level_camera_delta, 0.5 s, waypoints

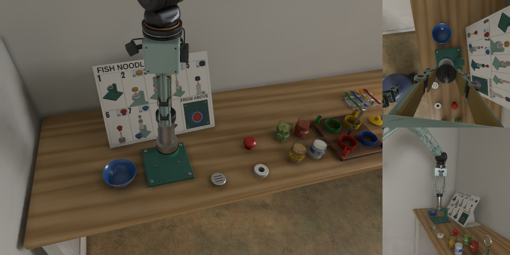R -56 531 599, 0 100 0, -2 0 100, 57. Camera 802, 2 70 71, 100 -3 0

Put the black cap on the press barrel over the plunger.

R499501501500571500488
